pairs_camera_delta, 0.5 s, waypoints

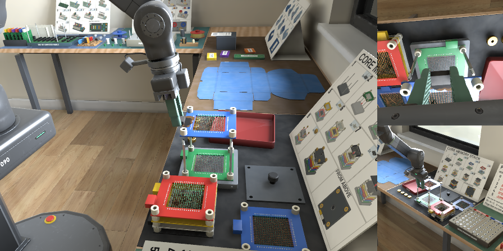R -27 -19 720, 20 86 48, 13 -50 85, 27. Base. Camera 1241, -4 -86 -50

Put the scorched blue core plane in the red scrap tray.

position x=+32 y=-33 z=+35 rotation rx=+0.0 ry=+1.3 rz=+0.6 grip=-27 | base forward=+0 left=+0 turn_left=+0.0
